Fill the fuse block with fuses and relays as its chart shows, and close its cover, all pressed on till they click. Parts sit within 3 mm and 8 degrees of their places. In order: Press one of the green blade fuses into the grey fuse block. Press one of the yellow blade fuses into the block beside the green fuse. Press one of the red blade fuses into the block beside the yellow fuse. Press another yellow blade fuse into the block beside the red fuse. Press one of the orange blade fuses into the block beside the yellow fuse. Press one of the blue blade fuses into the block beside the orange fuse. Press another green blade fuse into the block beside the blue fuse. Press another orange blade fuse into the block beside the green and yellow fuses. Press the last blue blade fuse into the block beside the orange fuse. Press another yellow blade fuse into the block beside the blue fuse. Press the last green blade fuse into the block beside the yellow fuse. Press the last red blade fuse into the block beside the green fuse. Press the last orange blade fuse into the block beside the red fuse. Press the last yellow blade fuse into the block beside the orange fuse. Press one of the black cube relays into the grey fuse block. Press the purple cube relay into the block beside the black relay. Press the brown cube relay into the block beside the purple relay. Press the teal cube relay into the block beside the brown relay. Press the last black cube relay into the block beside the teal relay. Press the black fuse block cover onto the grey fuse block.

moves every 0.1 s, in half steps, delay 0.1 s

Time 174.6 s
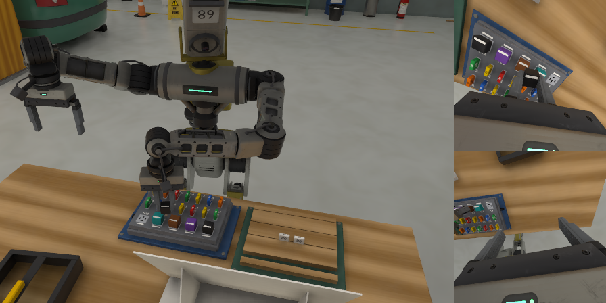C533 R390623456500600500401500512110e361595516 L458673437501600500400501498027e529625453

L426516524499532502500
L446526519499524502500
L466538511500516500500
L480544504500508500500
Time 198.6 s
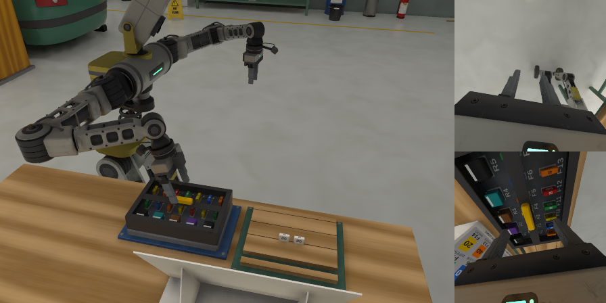C533 R469668452529595492523501597090e383622440 L531651618500600500462500408041e489616673

R491416510
R490426512
R493446510
R496468507
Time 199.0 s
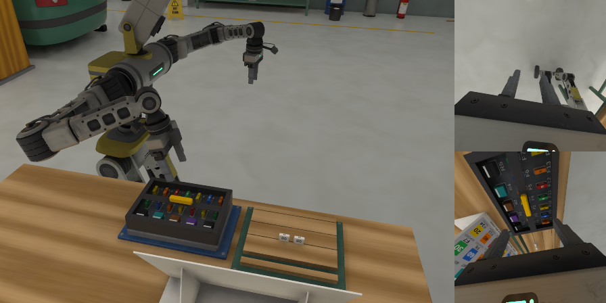C533 R467650454529595492523501597090e385620439 L531651618500600500462500408041e489616673

R497486503
hold
hold
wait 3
R502500499
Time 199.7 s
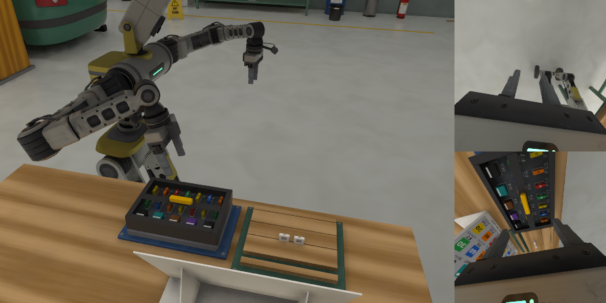C533 R467648454529596492523501597090e386620439 L531651618500600500462500408041e489616673

hold
hold
hold
hold
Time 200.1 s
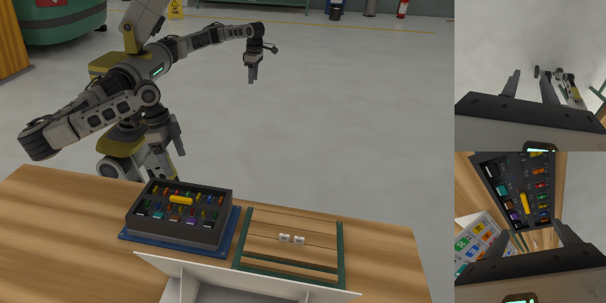C533 R467648454529596492523501597090e386619439 L531651618500600500462500408041e489616673

hold
hold
hold
hold
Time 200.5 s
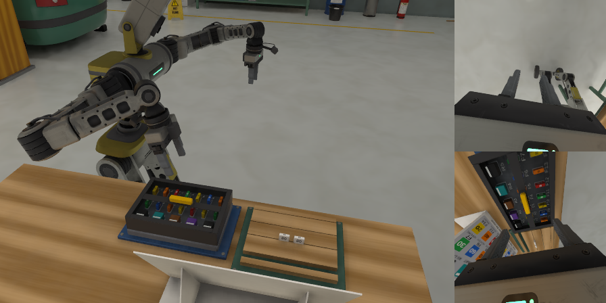C533 R467648454529596492523501597090e386619439 L531651618500600500462500408041e489616673

hold
hold
hold
hold
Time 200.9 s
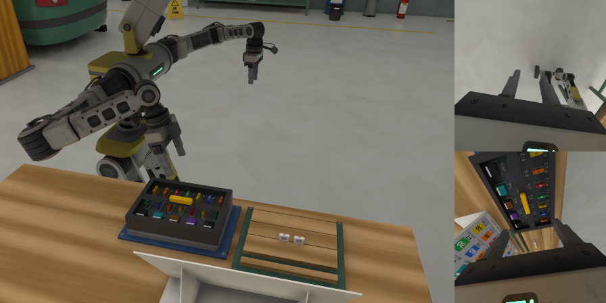C533 R467648454529596492523501597090e386619439 L531651618500600500462500408041e489616673

done
